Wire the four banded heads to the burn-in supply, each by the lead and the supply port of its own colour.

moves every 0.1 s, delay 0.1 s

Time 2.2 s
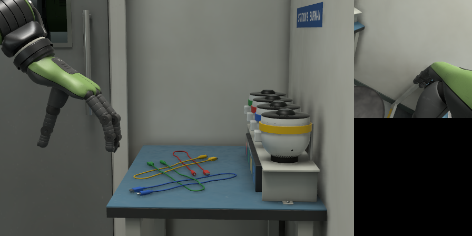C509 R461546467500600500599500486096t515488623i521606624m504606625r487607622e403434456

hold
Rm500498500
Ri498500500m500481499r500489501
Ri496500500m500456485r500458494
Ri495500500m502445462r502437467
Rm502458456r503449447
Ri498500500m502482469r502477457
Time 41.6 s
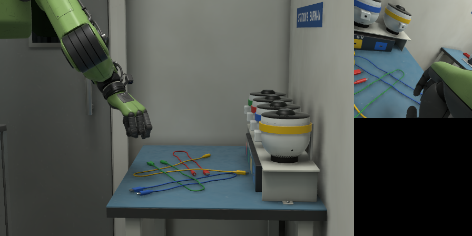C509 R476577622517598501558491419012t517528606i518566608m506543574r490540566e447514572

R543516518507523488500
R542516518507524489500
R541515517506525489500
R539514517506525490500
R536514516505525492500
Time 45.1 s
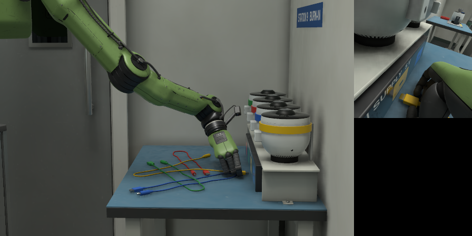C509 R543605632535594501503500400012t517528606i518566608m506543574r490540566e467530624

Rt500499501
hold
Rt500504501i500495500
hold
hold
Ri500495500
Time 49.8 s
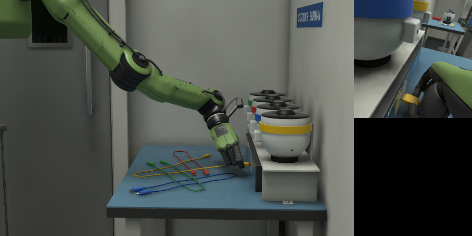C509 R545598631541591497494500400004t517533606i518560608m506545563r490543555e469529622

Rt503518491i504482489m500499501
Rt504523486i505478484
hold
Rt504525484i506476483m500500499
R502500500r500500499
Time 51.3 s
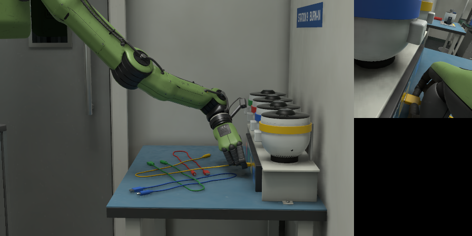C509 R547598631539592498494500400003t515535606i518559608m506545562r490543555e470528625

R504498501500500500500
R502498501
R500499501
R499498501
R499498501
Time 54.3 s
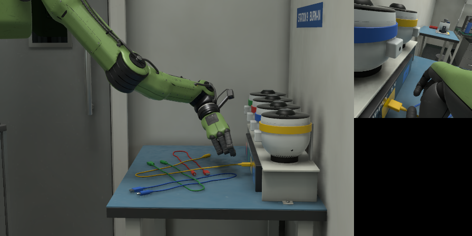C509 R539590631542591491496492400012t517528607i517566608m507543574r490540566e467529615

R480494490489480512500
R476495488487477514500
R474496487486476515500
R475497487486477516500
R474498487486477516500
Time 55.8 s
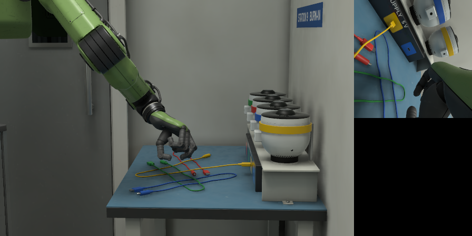C509 R497587606496583444597490477012t517528607i517566608m507543574r490540566e456513577

R487501494495493508500
R494500497
hold
hold
hold
B500500503
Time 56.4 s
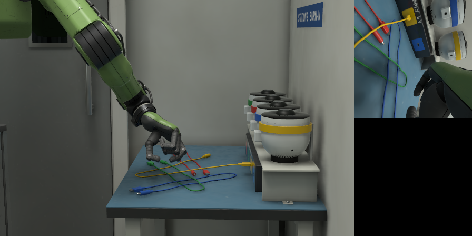C509 R491587603493578437599500489012t517528607i517566608m507543574r490540566e454510574

B500500513
B500500527
R500500502 B500500542
B500500554
B500500563
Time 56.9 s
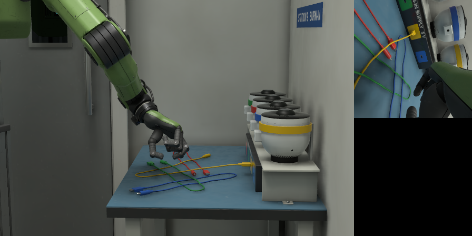C509 R494588614499578437600500498012t517528607i517566608m507543574r490540566e459511580

B500500570
R500499501500499500500 B500500574
B500500575
B500500572
B500500567
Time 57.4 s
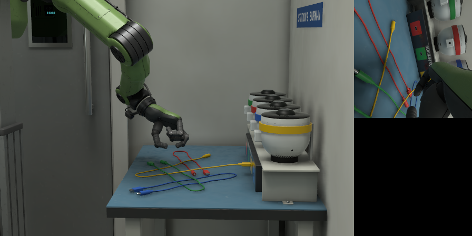C509 R495587649516578439597500525012t517528607i517566608m507543574r490540566e470510606

R499500499 B500500559
B500500548
B500500536
R500500499 B500500523
B499500510
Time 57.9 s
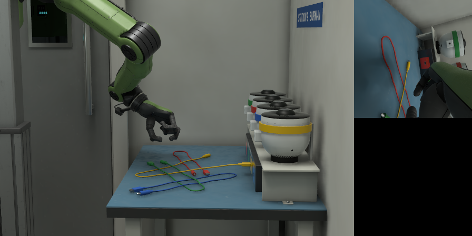C509 R491587673527578443590500543012t517528607i517566608m507543574r490540566e474510628

R500500498500501500500 B493500510
B484500522
R500500499500500500500 B472499539
B463498553
R500499500 B455498563
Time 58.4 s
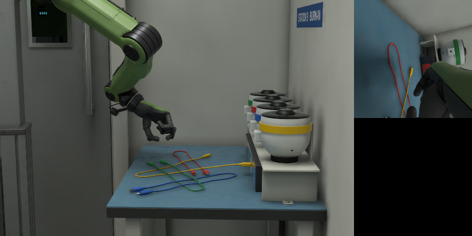C509 R488588676532577445586500550012t517528607i517566608m507543574r490540566e475511630

B451497568
B450497571
B451497570
B454497564
B461498555
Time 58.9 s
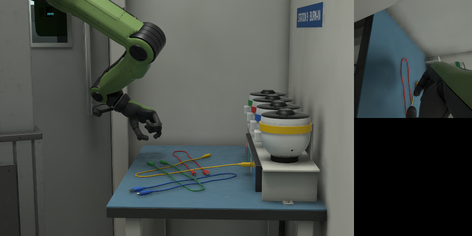C509 R479587680545577455571500571012t517528607i517566608m507543574r490540566e478511633

B470498541
B480499527
R499501501 B491499511
R500501500 B499499495
B501499480
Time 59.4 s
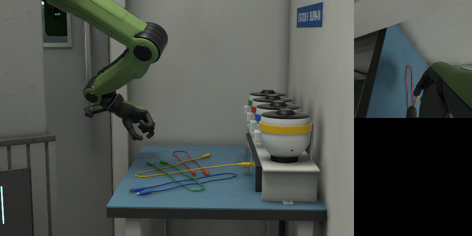C509 R475587680549578461563500578012t517528607i517566608m507543574r490540566e480511634

B501499466
R501500498 B500499453
B500499442
B500499433
R500500499 B500499428
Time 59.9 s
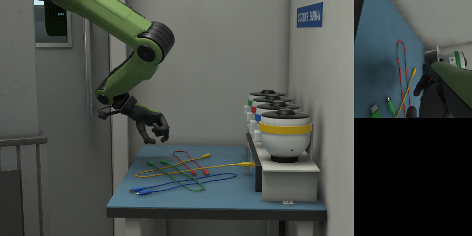C509 R488588663542577453574500567012t517528607i517566608m507543574r490540566e484510620

B500499426
B500499427
B499499430
B499499437
B499499447
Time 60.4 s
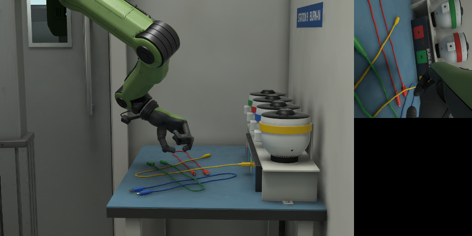C509 R502588632528577443589500545012t517528607i517566608m507543574r490540566e487510591

R499499501 B500499459
B500499473
R500499502 B500499487
hold
R500500501
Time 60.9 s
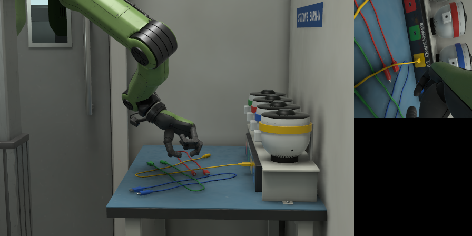C509 R506587618522578441594500534012t517528607i517566608m507543574r490540566e486510576

hold
hold
R509501505498501499500 B500500500
R520503511496502498500
R531506517494505497500
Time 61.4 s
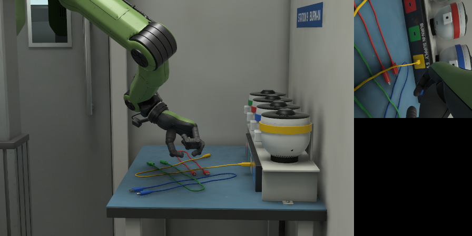C509 R508588620522576439594499534012t517528607i517566608m507543574r490540566e486511577

R536508520493507498500
R528509515495508499500
R516509508497507500500
R506506502499504500500
R502502500500501500500
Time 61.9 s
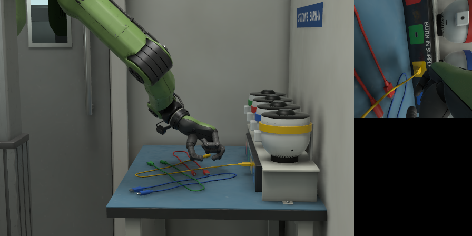C509 R521592627515570430598501522012t517528607i517566608m507543574r490540566e483522589

R500500499
hold
R500500501
R499502508503501500500
R497504516506501501500
R496508523509501502500
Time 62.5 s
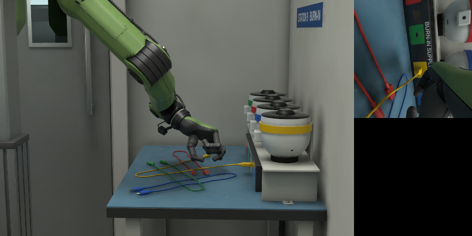C509 R521593628515571431598500521012t517528607i517566608m507543574r490540566e482523591

R496512526512501502500
R497515524512501502500
R497515518511500502500
R498513512509500501500
R499510506506500501500
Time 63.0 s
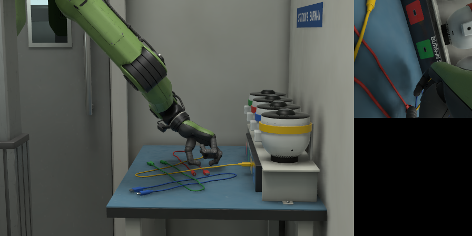C509 R519600640511583445598500520012t517528607i517566608m507543574r490540566e479527595

R499507501
R500503496
R501501490498500499500
R502500486497500499500
R503500485496500499500
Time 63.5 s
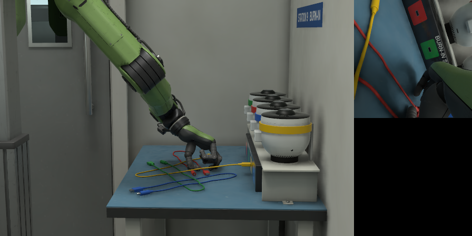C509 R519603640510585449598500520012t517528607i517566608m507543574r490540566e479527594

R503500486496500499500
R502501490
R501501494
R500502497
R500503498501500500500t500499500
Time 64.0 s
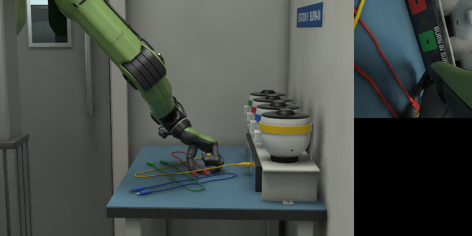C509 R520603634511583445598500520012t517528607i517566608m507543574r490540566e479526591

hold
Rt501503500i501496500
Rt501504500
hold
Ri500496501
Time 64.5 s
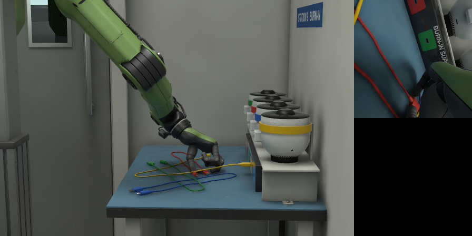C509 R520604634511583446598499519009t517530606i518564607m507543574r490540566e479526591

Rt500503501i500496501
Ri500496501
Rt500503501i500496501
Rt501499500i500499500
Rt501503498i501495498m500500499r500500499
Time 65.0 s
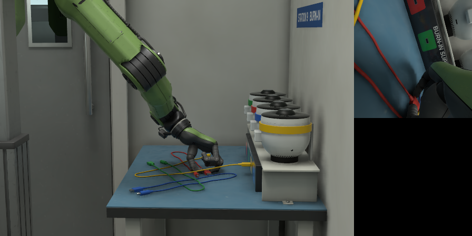C509 R520603634511583446598499519005t517533607i518562608m507543574r490540566e479526591

Rt502507496i502491496m500500497r500500497
Rt502510495i502489495
R499500500499500501500i502490496m500500497r500500497
R499499501m500500497r500500497
R499497506t501510496m500500497
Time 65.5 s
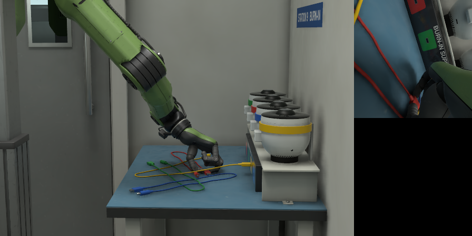C509 R520604634511583446598500519004t517533606i518561607m507543571r490540563e479526591

R498496513501500501500i501489495m500500497r500500497
R497495519503500501500t501509496i501491496m500500497r500501497
R496493521503500500500t501505497i501494497m500500497
R496488520t501504498i501495498m500500497r500501497
R497484516499500500500r500501498
